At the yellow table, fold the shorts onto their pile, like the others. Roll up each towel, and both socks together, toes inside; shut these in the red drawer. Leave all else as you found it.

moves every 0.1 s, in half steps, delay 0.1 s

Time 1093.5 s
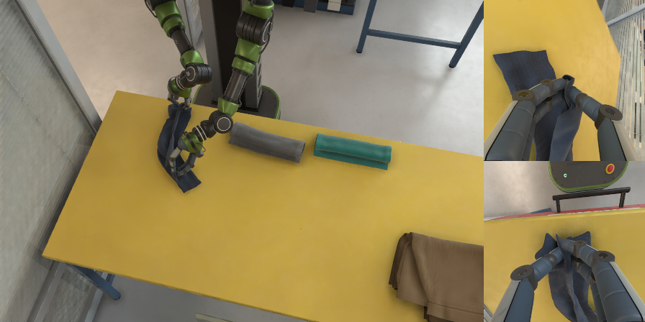C562 R428876509487599500597513477000t500494646i512504647m488505648e415799579 L431873436452565441425435489001t500511647i512494647m488493647e501792529

R506500501
hold
hold
hold
R506500501501500502500 L504498502
R508502502 L508500502502500499500
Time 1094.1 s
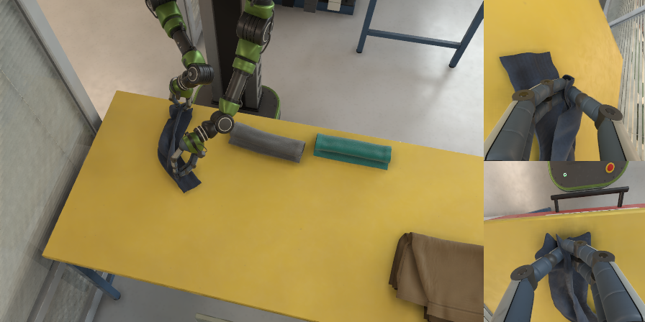C562 R429876508486599500596514477000t500494646i512504647m488505648e415799578 L432873436453565441424436489001t500511647i512494647m488493647e502792529

R514502500 L514502500
R519502500501500502500 L519502500
R522502500 L521504499
R522504500499500503500 L522504500503498501500
R522504500 L523504499
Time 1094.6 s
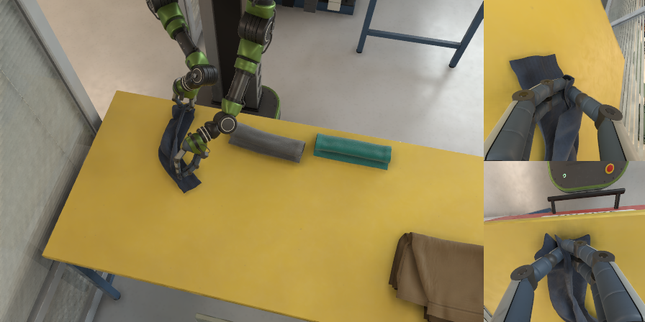C562 R432876508485599500596515477000t500494646i512504647m488505648e417798576 L435874436453566441424436488001t500511647i512494647m488493647e503792530

R523504502501500502500 L522504500
R522504500501502502500 L521502499502498499500
R522502500 L521502499
R517502501501500502500 L518502498
R515502502 L514502500
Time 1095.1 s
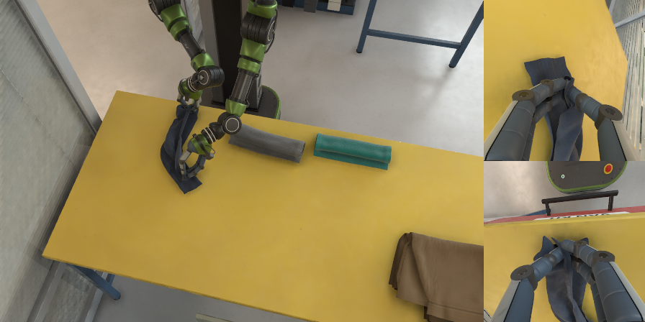C562 R436877508483599501596517477000t500494646i512504647m488505648e419798574 L439875435454567442424437486001t500511647i512494647m488493647e505793531

R508502502501500502500 L508500502
hold
L501498502
R501498502
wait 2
Lt500494497i500503498m500504498
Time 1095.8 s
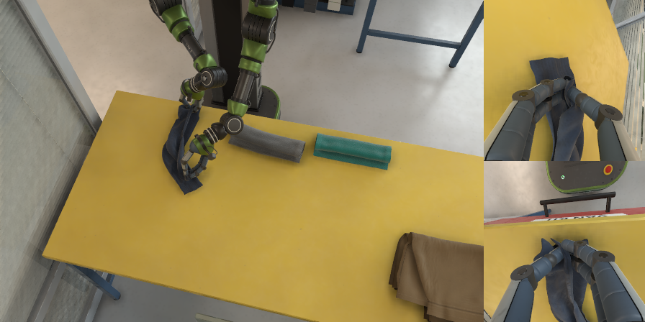C562 R438878508482598501596518477000t500494646i512504647m488505648e421797572 L441876435455567442424437486001t500511647i512494647m488493647e505793531

Lt500505499i500492500m500493500
Lt500516499i500480499m500481499
Lt500520500i500477500m500478500
Lt500516500m500482500
hold
hold
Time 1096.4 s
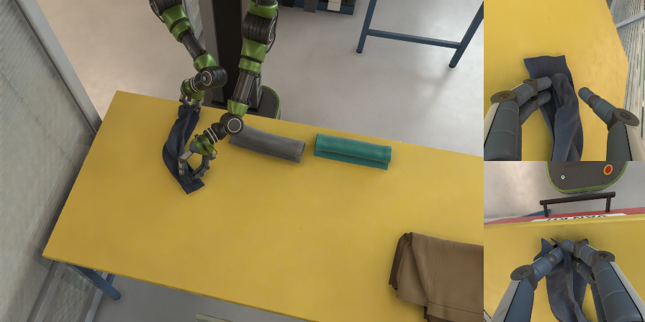C562 R438878508482598501596518477000t500494646i512504647m488505648e421797572 L441876435455567442424437486041t500530646i512472647m488472647e505793531

hold
Lm500498500
hold
hold
Lm500497500
hold
hold
Lm500497500
hold
Lm500497500
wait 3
Lm500497501
hold
Lm500496501
hold
hold
L502494503
L503488505
L506480506
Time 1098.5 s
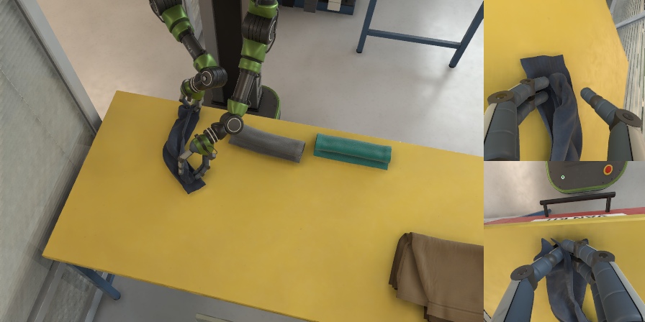C562 R438878508482598501596518477000t500494646i512504647m488505648e421797572 L441875435455567442424437486046t500532646i512470647m488469647e506793531

L507474507
L511466507500498500500m500502500
L515464512
L521460510
L524462511500500500500
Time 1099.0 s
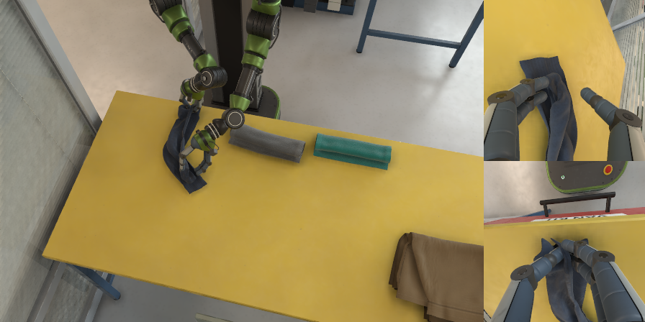C562 R438878508482598501596518477000t500494646i512504647m488505648e421797572 L443870437455568442424437485046t500532646i512470647m488468647e509796538

L531464508501502497500
R498500501498500501500 L536466508500504493500
L542468507501504487500
L546472506502506485500
R501498502 L552472503503506482500
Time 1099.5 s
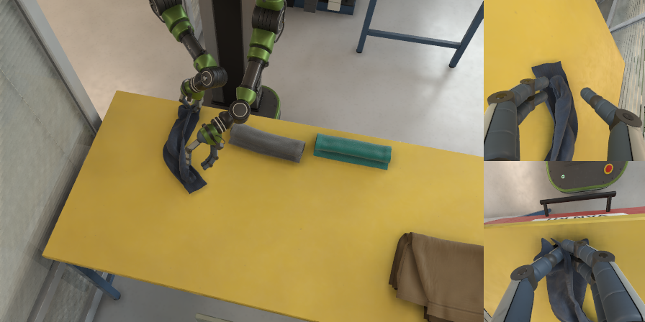C562 R438878508482598501596518477000t500494646i512504647m488505648e421797572 L450863438457570443421440486046t500532646i512470647m488469647e513798546

L556476502503508479500
L558476501503508479500
L558482501503508479500
L559484503504508481500
R499500503 L556486502504508481500
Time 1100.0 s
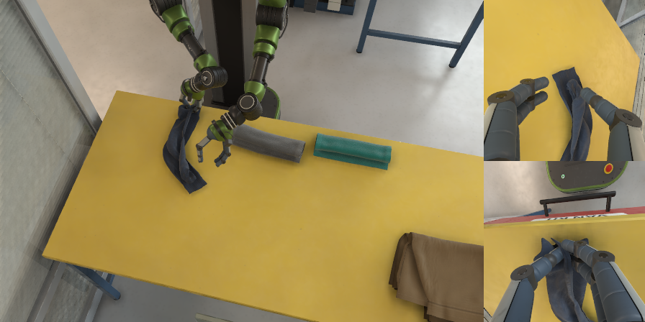C562 R438878508482598501596518477000t500494646i512504647m488505648e421797572 L462858439464577447413453490046t500532646i512470647m488469647e516798551

L554488503504508483500
L554490503504508483500
L554492506505508485500
L554492506505508485500
L554492506505508485500
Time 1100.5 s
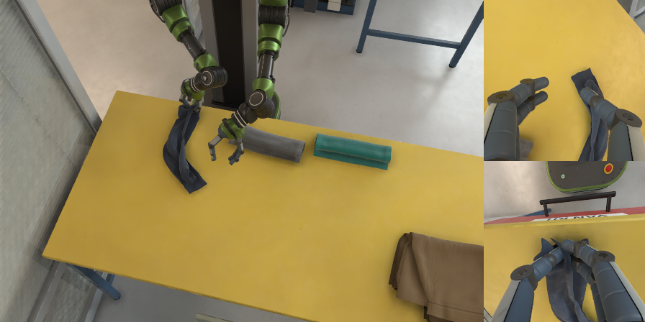C562 R438878508482598501596518477000t500494646i512504647m488505648e421797572 L474856440471583452407463494046t500532646i512470647m488469647e517799551

L554492506505508485500
L554492506506508487500
L555494505506508487500
L555494505506510487500
L553494505506510487500
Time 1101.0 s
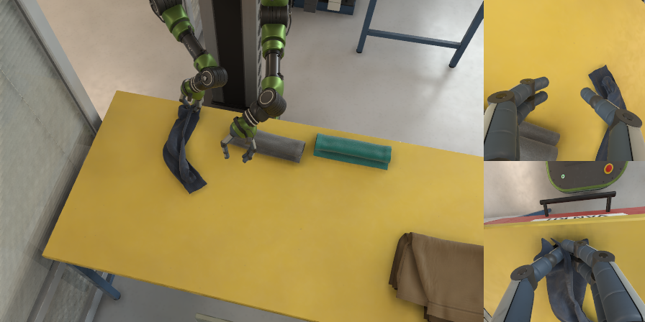C562 R438878508482598501596518477000t500494646i512504647m488505648e421797572 L487855441477587457404474499046t500532646i512470647m488469647e518798551

L550494504506508487500
L544496505507508489500
L538496504506506491500
L532498506505506492500
L527498504503504493500
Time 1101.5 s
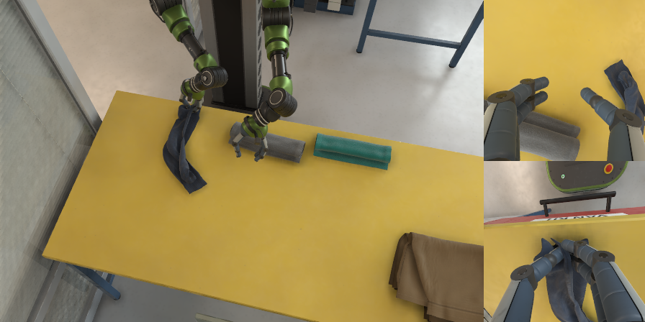C562 R438878508482598501596518477000t500494646i512504647m488505648e421797572 L495855442481590462402480503046t500532646i512470647m488469647e519798548

L519498504502504496500
hold
hold
hold
hold
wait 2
